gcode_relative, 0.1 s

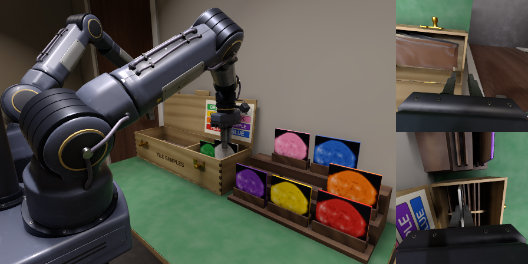R 599 -68 142, 0 0 -100, -100 0 0, 6. L 585 414 187, 21 0 -98, 0 100 0, 28. Base. Camera -38 -610 412, 66 71 -25, 73 -68 -3

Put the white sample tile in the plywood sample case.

T1 G91 G1 X1.0 Y-0.8 Z5.5 A0.0 B0.0 C0.0 S4.6
